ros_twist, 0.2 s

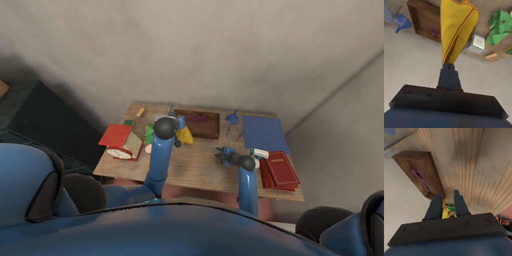R 425 -111 160, 52 43 -74, -82 0 -57, 30. L 484 124 364, 70 0 -71, -12 99 -12, 2. Base. Camera 101 8 879, 55 7 -83, 12 -99 0

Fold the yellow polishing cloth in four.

right_twist: {linear: {x: 0.000, y: 0.000, z: 0.000}, angular: {x: 0.00, y: 0.00, z: 0.00}}
right_gripper: {position: 0.030}
left_twist: {linear: {x: 0.000, y: 0.000, z: 0.000}, angular: {x: 0.00, y: 0.00, z: 0.00}}
left_gripper: {position: 0.000}
cmd_vel: {linear: {x: 0.000, y: 0.000}, angular: {z: 0.00}}
